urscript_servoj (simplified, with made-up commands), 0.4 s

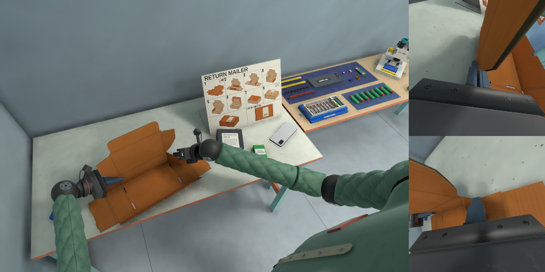R joints 16 21 -40 102 16 -51 55, 760 -14 55, 65 40 -65, 3 -87 -50, 0. L joints 21 28 -19 74 98 -80 -86, 782 241 53, 1 -91 -41, -100 -3 4, 3. Torso joints 839. Base. Camera 175 268 1007, 50 -37 -78, -55 -83 4
right: servoj([0.2780, 0.3732, -0.6982, 1.7745, 0.2814, -0.8848, 0.9534])
right: rq_move(255)
left: servoj([0.3717, 0.4924, -0.3380, 1.2961, 1.7160, -1.3995, -1.4982])
left: rq_move(249)
set_torso([0.839])
set_base([0.000, 0.000, 0.0000])

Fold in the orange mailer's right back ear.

right: servoj([0.2921, 0.2765, -0.7293, 1.7364, 0.1983, -0.9157, 0.9793])
left: servoj([0.3698, 0.4915, -0.3368, 1.2978, 1.7122, -1.3910, -1.4965])
left: rq_move(255)
set_base([0.000, 0.000, -0.0002])
